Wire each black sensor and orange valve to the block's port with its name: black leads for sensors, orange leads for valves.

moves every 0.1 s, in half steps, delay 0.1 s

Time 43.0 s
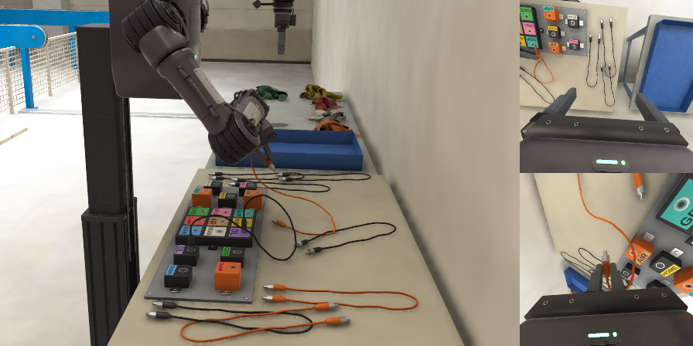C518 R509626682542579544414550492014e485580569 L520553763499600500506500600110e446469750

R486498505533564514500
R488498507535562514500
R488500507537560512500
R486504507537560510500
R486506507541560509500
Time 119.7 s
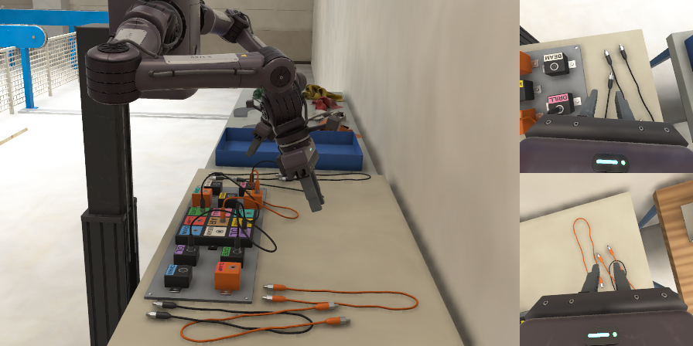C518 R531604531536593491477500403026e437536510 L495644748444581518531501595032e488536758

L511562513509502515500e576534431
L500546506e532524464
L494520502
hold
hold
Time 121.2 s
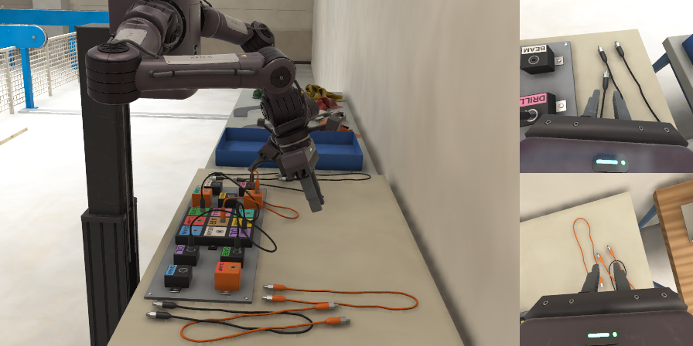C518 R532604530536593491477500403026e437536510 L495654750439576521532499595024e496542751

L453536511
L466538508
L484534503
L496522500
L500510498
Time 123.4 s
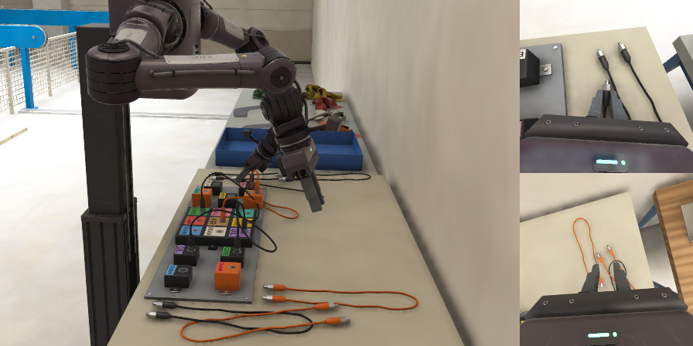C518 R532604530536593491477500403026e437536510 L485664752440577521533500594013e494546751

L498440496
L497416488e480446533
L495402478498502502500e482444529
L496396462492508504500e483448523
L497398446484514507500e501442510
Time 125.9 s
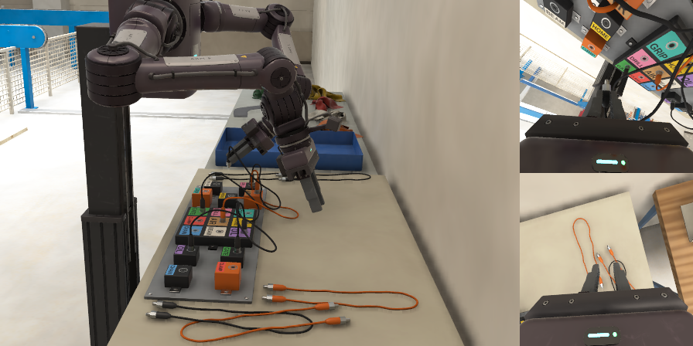C518 R532604530536593491477500403026e437537511 L480624668423563488531520407013e515529730

L494572436462522496500e522546433
L495580450478512497500e516552433
L496570472490504499500
L497556490
L498538500
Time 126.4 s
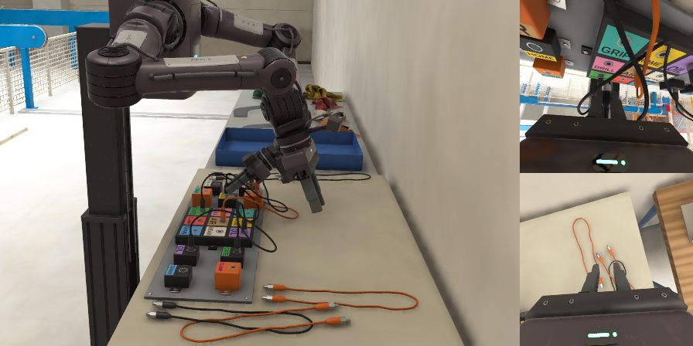C518 R532604530536593492477500403026e437537511 L479644656422561485520501402013e518542715

L498522502500500498500e496520492
L498514504e496520496
L498510502e496516498
hold
hold
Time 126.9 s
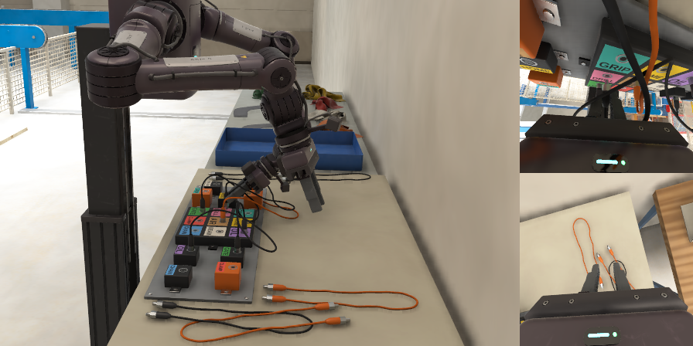C518 R532604530536593492477500403026e437537511 L479647656422561485520501402013e517546715

hold
L498500502
hold
L496506502496500500500
L494512502494500500500
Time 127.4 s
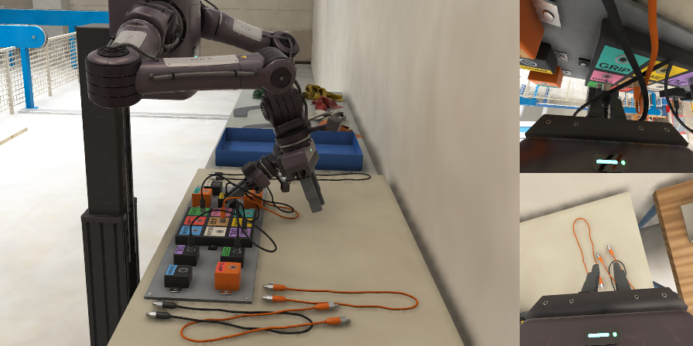C518 R532604530536593492477500403026e437537511 L479648656422561484520500402013e517546715

L494512502
L496510502498500502500
L498512502498500504500
L500514502498500504500
L498516502
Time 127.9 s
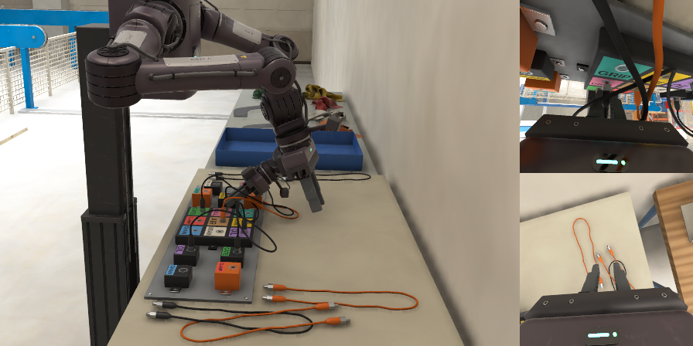C518 R532604530536593492477500403026e437537511 L479651656420557483520498402013e516549713

L496518502500500500500
L496520502
L496520502
hold
hold
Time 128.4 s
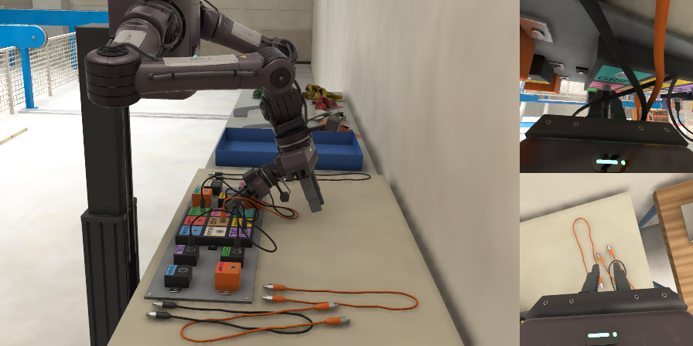C518 R531604530536593491477500403026e437537511 L479652656419556483520498402013e516551711

L496510502501498490500
L498500502501498486500
L498498502501500490500
L500496502
hold
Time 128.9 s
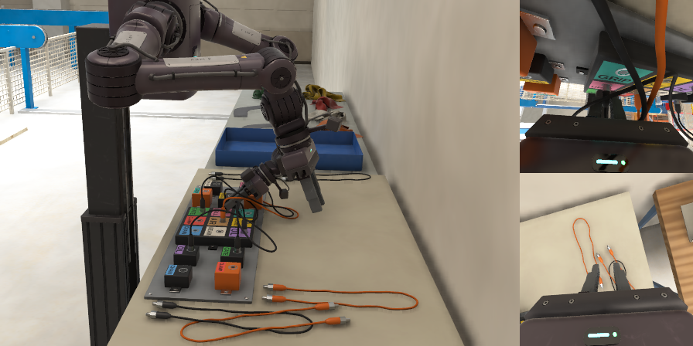C518 R532604530536593491477500403026e437537511 L478652656422561483520498402013e516549714

hold
L500496502500500500515
hold
hold
hold
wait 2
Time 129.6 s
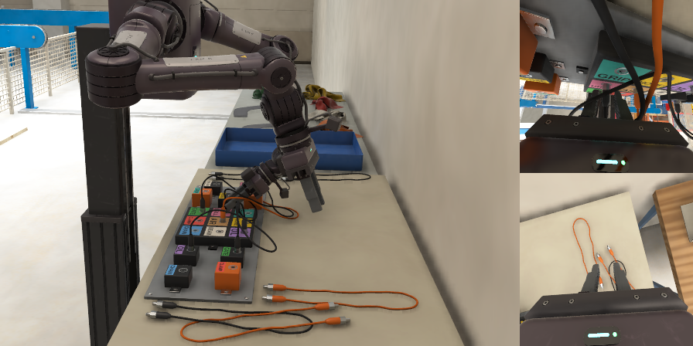C518 R532604530536593492477500403026e437537511 L479652656422561483520498402028e516549714

hold
hold
L498500502
hold
L498502504
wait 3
L520476507
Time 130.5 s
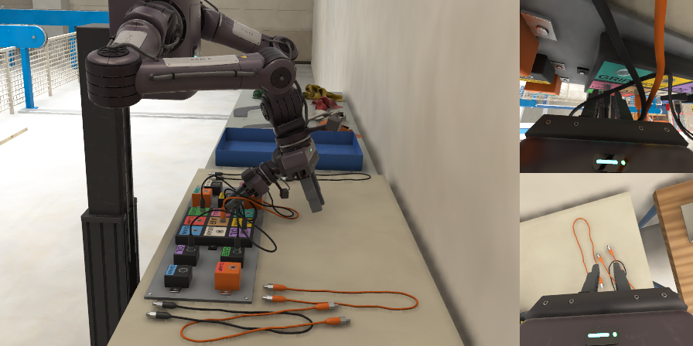C518 R532604530536593492477500403026e437537511 L479652656422561483520498402028e516549714

L543450513
L549424521
L542408531500500500504
L541408554
L543418573498500498500
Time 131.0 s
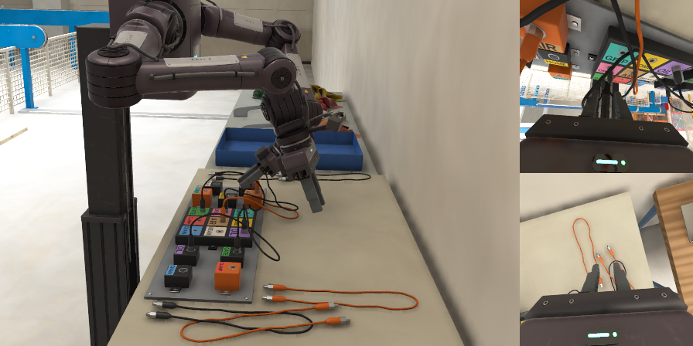C518 R532604530536593492477500403026e437537511 L491632664423561483520498402028e517534723

L544436587487496487500e465442586
L542452594476492471500e437448618
L536468588469488458500e404456632
L531478576465484450500
L524484565467478448500
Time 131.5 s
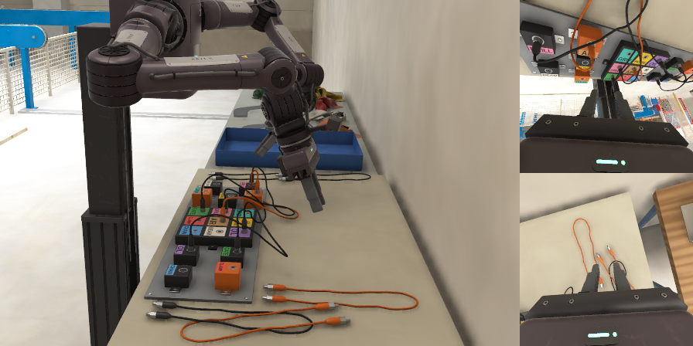C518 R532604531536593492477500403026e437537511 L503620688451576458524465409032e495521755

L524488559471474446500
L521494553475468445500
L521494551477464445500
L521496553483460447500e327514519
L521498553487454449500e346500498
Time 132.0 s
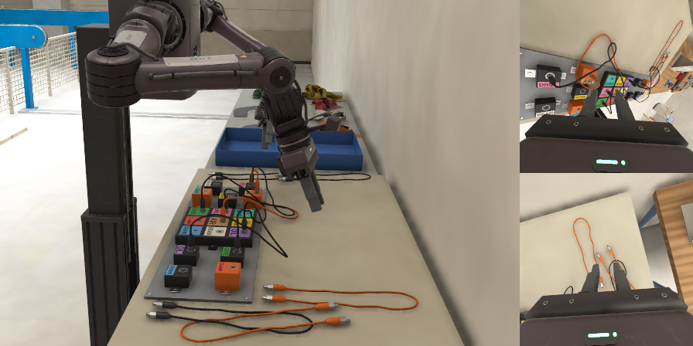C518 R531604530536593491477500403026e437537511 L510618703510575435524435428032e447525772

L519500553491448452500e365488482
L521502549495442454500e397482480
L521502547500438460500e435474482
L519502547502436466500e478474493
L517504545502440474500e512484505
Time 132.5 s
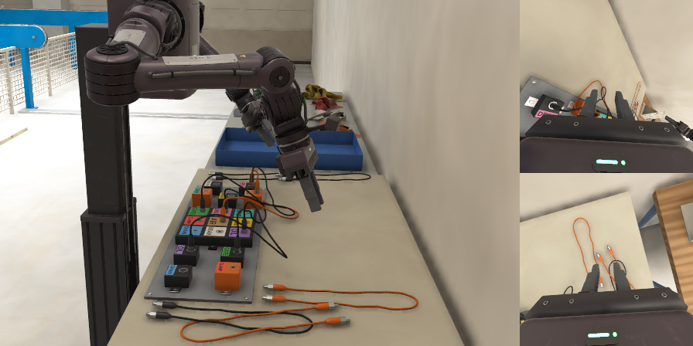C518 R531604530536593491477500403026e437536511 L515618715564561453531424443032e423520767

L514504537503446482500e539498514
L512506535505448488500e581508519
L514506537507440492500e630522524
L517506541508432494500
L517508541506428500500
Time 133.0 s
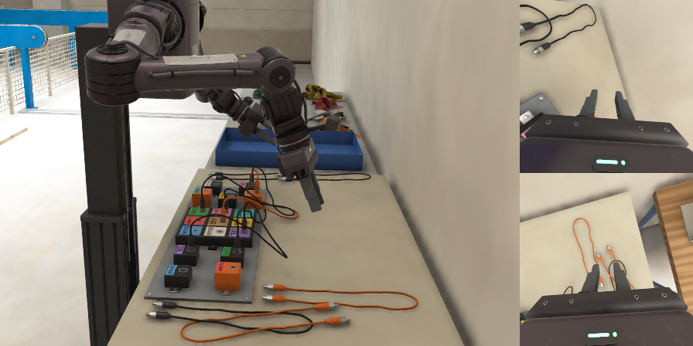C518 R531604530536593491477500403026e437536511 L520620728584554506552423463032e448524772

L517510541504428506500e617578479
L514512539505428512500e583576475
L510514535503430516500e563570474
L509510523499448514500e539546478
L505508512499470510500e515520491
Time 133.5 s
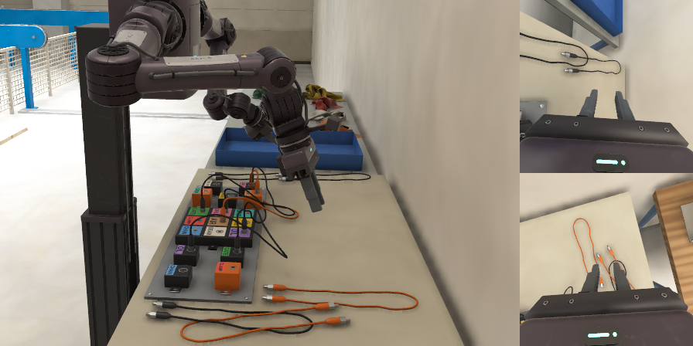C518 R532604530536593491477500403026e437537511 L524623737562561549572430496032e468541766

L505504510498480506500e502506498
L504502508498484506500e488502503
L504502506498484506500e476510503
L502502508498484506500e470518502
L501502510498484506500e472528498
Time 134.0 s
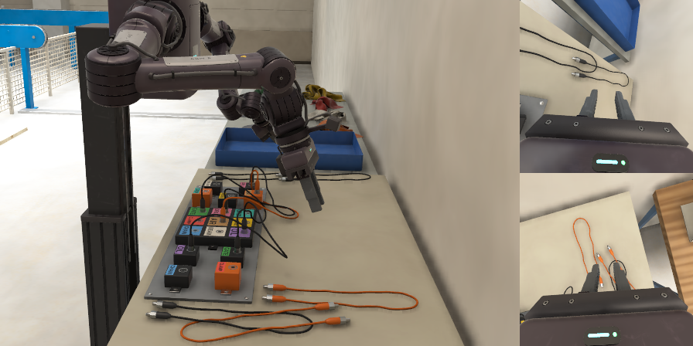C518 R532604530536593491477500403026e437537511 L525624740548566558576436511032e464543767

L503502514498480506500e479542489
L507506520497470512500e491564477
L510510527493458518500e496574468
L512514531490450525500e500576460
L516516537486444527500e503578452
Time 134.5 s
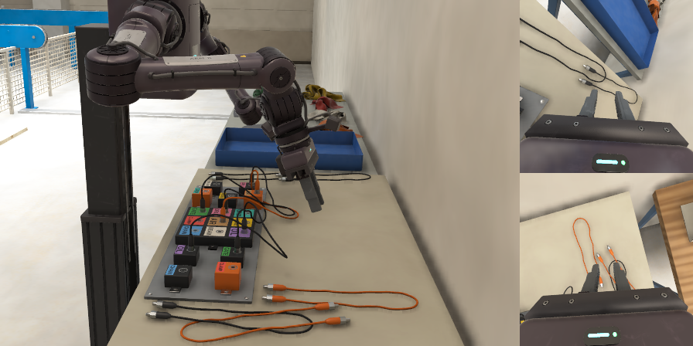C518 R532604530536593491477500403026e437536511 L528627746512575565576451542032e461559760

L514518539482444529500e513574445
L512516537480450525500e514568443
L514514533481456521500e506570434
L512522537479454523500e509576415
L513532545475448524500e538564401
